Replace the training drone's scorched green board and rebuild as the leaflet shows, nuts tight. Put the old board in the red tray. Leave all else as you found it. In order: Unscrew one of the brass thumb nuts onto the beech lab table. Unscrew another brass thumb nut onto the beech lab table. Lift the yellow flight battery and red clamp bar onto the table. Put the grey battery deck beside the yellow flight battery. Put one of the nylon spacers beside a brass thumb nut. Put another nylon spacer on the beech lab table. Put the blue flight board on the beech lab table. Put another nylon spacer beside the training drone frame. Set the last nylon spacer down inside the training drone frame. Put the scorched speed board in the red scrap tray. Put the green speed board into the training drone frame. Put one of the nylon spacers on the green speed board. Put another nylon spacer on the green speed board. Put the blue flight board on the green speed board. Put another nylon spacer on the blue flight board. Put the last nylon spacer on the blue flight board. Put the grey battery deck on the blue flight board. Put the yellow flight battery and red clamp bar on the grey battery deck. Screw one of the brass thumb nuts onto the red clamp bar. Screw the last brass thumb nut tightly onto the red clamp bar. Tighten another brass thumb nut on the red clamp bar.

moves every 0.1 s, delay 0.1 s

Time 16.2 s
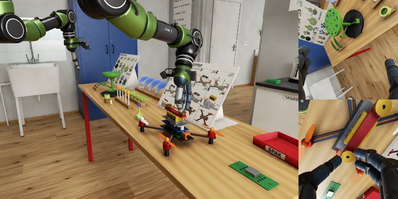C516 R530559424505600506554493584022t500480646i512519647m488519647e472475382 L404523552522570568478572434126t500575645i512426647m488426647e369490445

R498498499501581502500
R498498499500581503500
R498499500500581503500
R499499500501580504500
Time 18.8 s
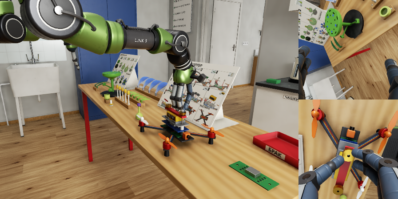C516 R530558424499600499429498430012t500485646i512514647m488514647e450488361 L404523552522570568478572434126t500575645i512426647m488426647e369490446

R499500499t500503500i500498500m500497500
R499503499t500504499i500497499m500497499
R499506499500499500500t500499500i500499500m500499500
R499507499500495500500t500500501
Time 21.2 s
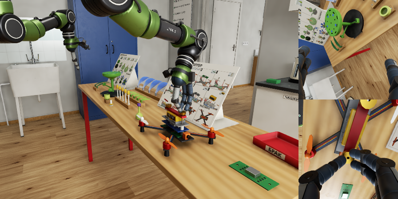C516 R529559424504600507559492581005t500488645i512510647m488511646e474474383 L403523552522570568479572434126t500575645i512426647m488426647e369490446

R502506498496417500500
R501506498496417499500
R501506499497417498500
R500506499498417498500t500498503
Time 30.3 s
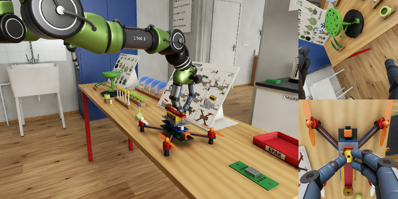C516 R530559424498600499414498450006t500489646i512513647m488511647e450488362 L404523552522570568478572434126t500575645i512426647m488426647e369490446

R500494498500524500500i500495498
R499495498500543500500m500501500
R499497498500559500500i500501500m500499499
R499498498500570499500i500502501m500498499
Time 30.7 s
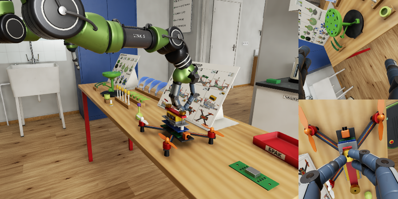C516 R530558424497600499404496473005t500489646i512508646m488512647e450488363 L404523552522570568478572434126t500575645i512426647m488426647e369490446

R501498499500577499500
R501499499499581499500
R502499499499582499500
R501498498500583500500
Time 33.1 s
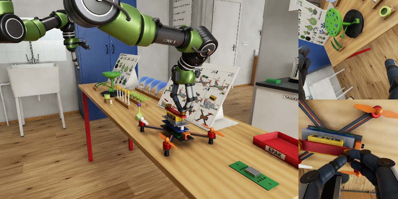C516 R530559424502600498569497427005t500488646i512510646m488510646e468481370 L404523552522570568478572434126t500575645i512426647m488426647e369490446

R499503498499429497500
R499502498499423498500i500501501
R499502498499421498500i500502501m500501501
R499502498499420499500
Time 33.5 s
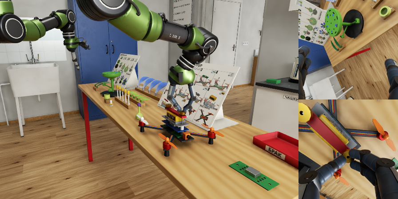C516 R530559424507600500599493488005t500488645i512509646m488510646e474477375 L403523552522570568478572434126t500575645i512426647m488426647e369490446

R499502497499420500500
R499502497499420500500
R500502497498420501500i500502501m500502501
R500502497498420501500t500502501
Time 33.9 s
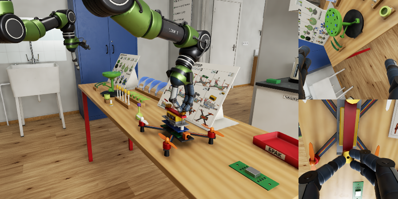C516 R530559424506600506570492571005t500487645i512510646m488510646e475474382 L403523552522570568478572434126t500575645i512426647m488426647e369490446

R501502498497420501500
R501503498496420500500
R501503499496420499500t500502500
R501503499496420499500
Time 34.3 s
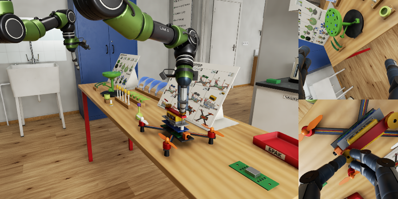C516 R530559423500600506496494600006t500488646i512511647m488511647e469477382 L403523552522570568478572434126t500575645i512426647m488426647e369490446

R501503499496420498500
R500503499497419498500
R500503499498419498500
R500503499499419498500t500502499i500501500
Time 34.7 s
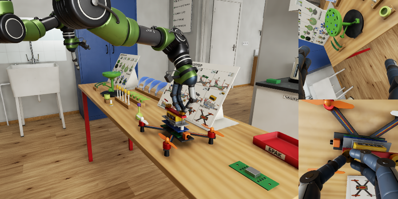C516 R530559424497600503424496565006t500488646i512511647m488510647e459483374 L404523552522570568478572434126t500575645i512426647m488426647e369490446

R500503499499420498500
R500503499500422498500
R500503499500426498500t500503499m500502501
R500503499501432498500
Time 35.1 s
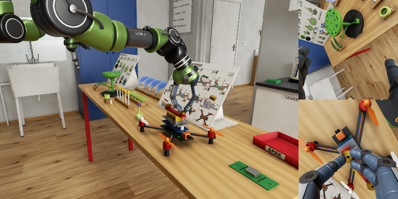C516 R530559424496600500401496490006t500488646i512511646m488510646e452487366 L404523552522570568478572434126t500575645i512426647m488426647e369490446

R500502499501451497500
R500502499501470497500
Rm500503501
Ri500498501
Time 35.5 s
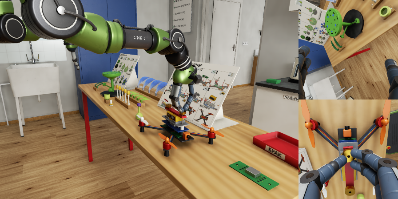C516 R530559424498600499412498452005t500489645i512513647m488510647e450488363 L404523552522570568478572434126t500575645i512426647m488426647e369490446

Rt500501499i500497500
hold
Rt500499500i500496500m500499500
Rt500494501i500501500m500503500
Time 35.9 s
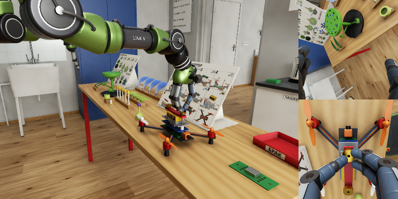C516 R530558424498600499414498450005t500491645i512513647m488512647e450488362 L403523552522570568478572434126t500575645i512426647m488426647e369490446

R500500498t500487501i500509500m500509500
R500498498499501500500i500511500
R500496497499511500500i500512500m500507499
R499495497500523500500i500505500
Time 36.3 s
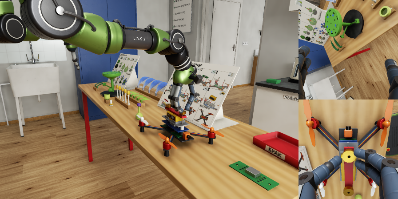C516 R530559424498600499413498450024t500479646i512520647m488520647e449488362 L404523552522570568478572434126t500575645i512426647m488426647e369490446

R499496497500541500500i500501500
R499497498500555500500i500498500
R500498499500567500500
R501499499500574499500
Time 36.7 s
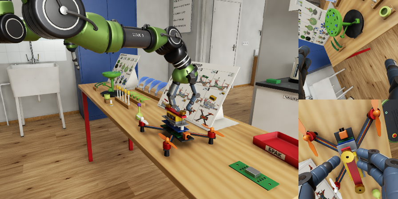C516 R530558423497600500401497488028t500477646i512522647m488522646e450488364 L404523552522570568478572434126t500575645i512426647m488426647e369490446

R502500499499578499500
R501501499499580499500
R501502498499581500500
R499502498500581500500
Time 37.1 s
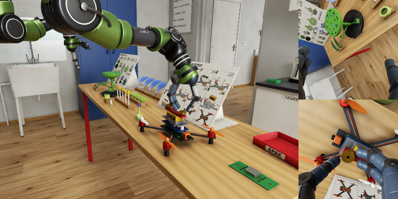C516 R530558423497600503422496563027t500477646i512522647m488522646e456484372 L404523552522570568478572434126t500575645i512426647m488426647e369490446

R499502498501581501500
R498501497502580501500
R498500497502580501500
R498499497502580501500
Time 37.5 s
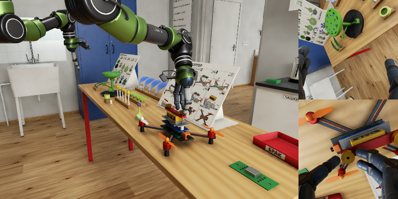C516 R530559423502600506505494600027t500477646i512522647m488522646e468477381 L404523552522570568478572434126t500575645i512426647m488426647e369490445

R498499498501580501500
R498499499501581501500
R498499499501581501500
R498499500500581502500
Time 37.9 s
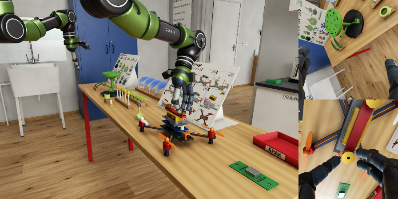C516 R530559424506600505570492571027t500477646i512522647m488522646e474475382 L404523552522570568478572434126t500575645i512426647m488426647e369490445

R499498499500580503500
R499498500501580504500
R499498500501580504500
R499499500502580504500
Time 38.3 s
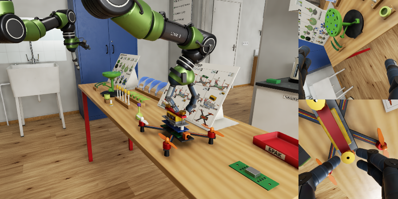C516 R530559424507600499600493496027t500477646i512522647m488522646e475475378 L404523552522570568478572434126t500575645i512426647m488426647e369490445

R499499500502581503500
R499500499503581503500
R499503499503581502500
R500507499503579501500
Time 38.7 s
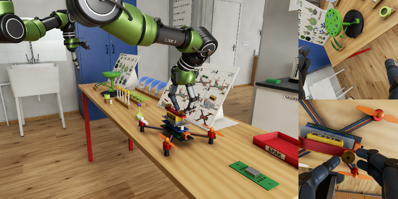C516 R530559424502600496564496423027t500477646i512522647m488522646e469481370 L404523552522570568478572434126t500575645i512426647m488426647e369490445

R499507500502562500500
hold
hold
R500501500
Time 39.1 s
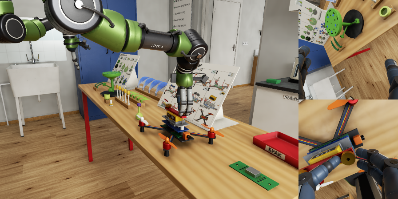C516 R530561424499600497508498400027t500477646i512522647m488522646e460485365 L404523552522570568478572434126t500575645i512426647m488426647e369490446

hold
R500500499500501499500
hold
hold
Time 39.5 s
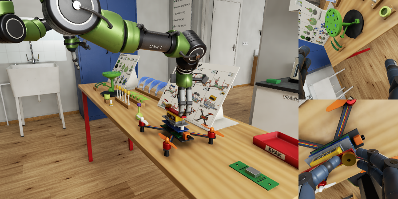C516 R530562424500600498505498400027t500477646i512522647m488522646e458486364 L404523552522570568478572434126t500575645i512426647m488426647e369490446

Rt500503500i500498500m500498500
R500499499t500505500i500495500m500496500
Rt500505500
R500500499500498500500i500496500m500496500
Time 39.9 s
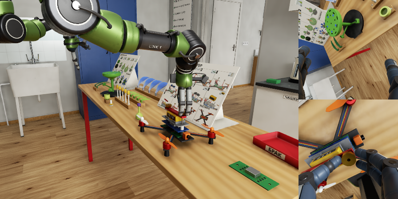C516 R530562424500600498504498400022t500480646i512519647m488520646e458486364 L404523552522570568478572434126t500575645i512426647m488426647e369490446

R500500499500491500500t500503499i500499500m500499500
R500500498500481500500t500506498i500497499m500498499
R499499498500462500500t500508497i500496498m500497499
R499499498500444500500t500508497i500495498m500496499
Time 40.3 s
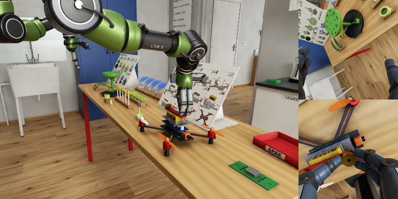C516 R530562424501600497520497402018t500482646i512516646m488517646e461485365 L404523552522570568478572434126t500575645i512426647m488426647e369490446

R499499498500430500500t500509496
R499499498499422499500t500510496i500495498m500495498
R499499498499420499500
R498498498499419498500
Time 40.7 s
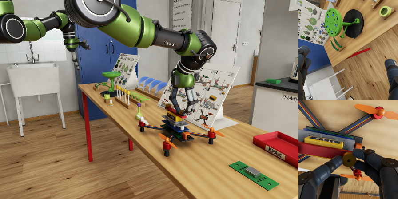C516 R530562424504600498581495441017t500482645i512515646m488517646e471479372 L404523552522570568478572434126t500575645i512426647m488426647e369490446

R499498497499419498500
R499498497499418499500
R500498497499418499500
R500498497499418500500
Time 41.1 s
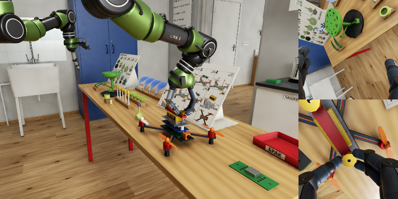C516 R530562423507600502599492511017t500482645i512516646m488517646e476475377 L404523552522570568478572434126t500575645i512426647m488426647e369490445

R500498498499418500500
R500498498498418500500
R501498498497418500500
R501498499497418500500
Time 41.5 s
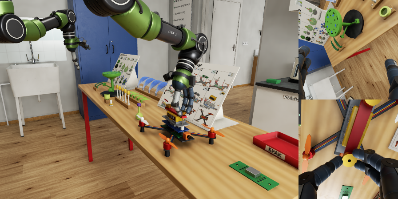C516 R530562423503600507549492587017t500483645i512516646m488517646e474474383 L404523552522570568478572434126t500575645i512426647m488426647e369490445

R501498500496418500500
R501498500496418499500
R500498500496418498500
R500498500496418498500
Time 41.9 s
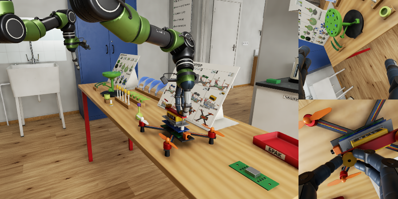C516 R530562423498600505468495595017t500483645i512516646m488517646e466479380 L404523552522570568478572434126t500575645i512426647m488426647e369490445

R499498500497418497500
R499498500499418498500
R499498500500418498500
R499498500500419498500
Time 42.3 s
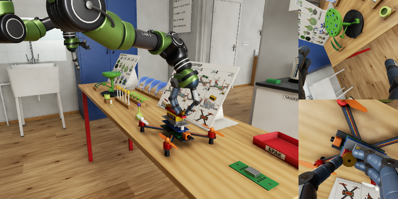C516 R530562423496600501408496539017t500483645i512516646m488517646e456485371 L404523552522570568478572434126t500575645i512426647m488426647e369490445

R499498500501423498500
R500498500501427498500
R501497500502441497500
R501496500502462497500
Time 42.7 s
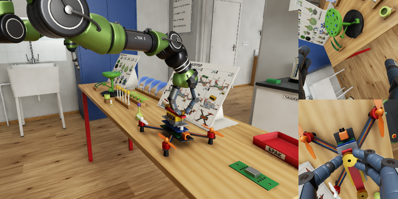C516 R530562424496600497407495465017t500483645i512516646m488517646e451487364 L404523552522570568478572434126t500575645i512426647m488426647e369490446

R501494500502480498500
R500492499
R500493499t500507498i500494498m500493498
hold
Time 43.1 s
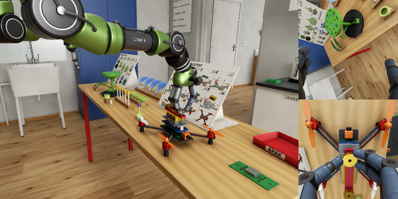C516 R530560424498600498414498449016t500484644i512516646m488518646e450488362 L404523552522570568478572434126t500575645i512426647m488426647e369490446

hold
hold
hold
R499494499
R501490498500501500500
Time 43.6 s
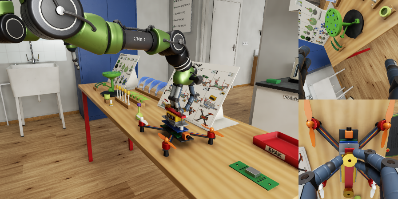C516 R530559424498600499414498449017t500483645i512516646m488517646e450488362 L404523552522570568478572434126t500575645i512426647m488426647e369490446

R507492489500504500500
R515499478500508500500
R523511466500512500500
R529522459500514500500
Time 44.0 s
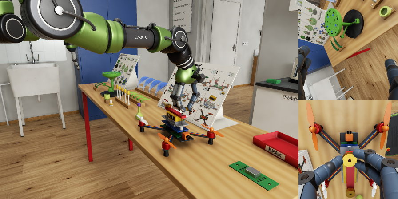C516 R534558419498600499411498454017t500483645i512516646m488517646e450488361 L404523552522570568478572434126t500575645i512426647m488426647e369490446

R531532455500515499500
R532539454500515499500
R530545456500515499500
R528548460500514499500
